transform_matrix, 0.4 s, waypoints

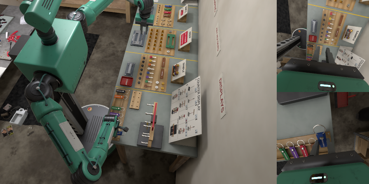R 370 -201 67, 8 0 -100, 1 -100 0, 26. L 456 377 461, -1 0 -100, 100 0 -1, 21. Base. Camera 578 -593 1299, -8 51 -85, 99 17 1
right matrix: 0.997 0.007 0.083 0.370 0.007 -1.000 0.001 -0.201 0.083 0.000 -0.997 0.067; gripper: 0.026
left matrix: -0.001 1.000 -0.006 0.456 1.000 0.001 -0.001 0.377 -0.001 -0.006 -1.000 0.461; gripper: 0.021
base: 0.000 0.000 0.000

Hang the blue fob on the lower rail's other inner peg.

right matrix: 0.866 0.003 0.500 0.425 0.006 -1.000 -0.003 -0.199 0.500 0.006 -0.866 0.075; gripper: 0.000
left matrix: -0.001 1.000 -0.005 0.456 1.000 0.001 -0.002 0.377 -0.002 -0.005 -1.000 0.461
